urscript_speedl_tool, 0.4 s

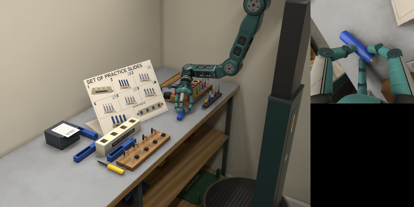R 131 896 1641, -14 86 -50, 23 52 83, 30, tips 0 -25 151, 19 11 152, -19 11 152. Base. Camera 922, -1 46 89, 100 2 0

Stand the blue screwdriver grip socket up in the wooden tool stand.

speedl(in_tool([0.000, -0.009, -0.015, 0.00, 0.00, 0.00]), a=5)
rq_move(237)
set_thumb([0.000, 0.002, -0.001])
set_index([-0.006, -0.003, -0.004])
set_middle([0.006, -0.003, -0.004])
set_base([0.000, 0.000, 0.000])
